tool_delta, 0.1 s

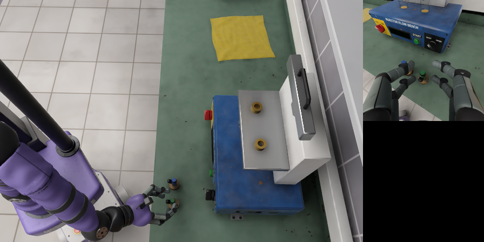R -47 961 183, 72 60 36, 45 0 -89, 34, tips 18 -25 147, 18 25 147, -18 25 147, -18 -25 147. Camera 1077, 0 90 44, 100 0 0

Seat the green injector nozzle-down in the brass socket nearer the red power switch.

R501498500500500500501t500500500i500500500m500500500r500500500
